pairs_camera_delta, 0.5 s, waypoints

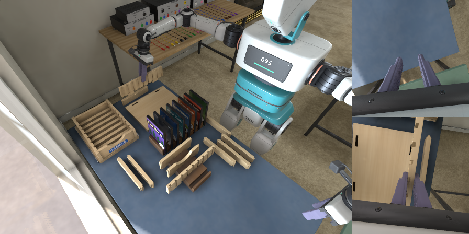R -200 -228 1192, -15 74 66, -67 -57 48, 13. L 436 301 637, -6 55 83, 87 -39 31, 38. Base. Camera 1693, -1 -64 -77

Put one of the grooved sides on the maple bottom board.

R: position x=-9 y=+23 z=+59 rotation rx=+0.6 ry=+0.2 rz=-0.4 grip=-13 | L: position x=+0 y=+0 z=+0 | base forward=-1 left=+0 turn_left=+0.0
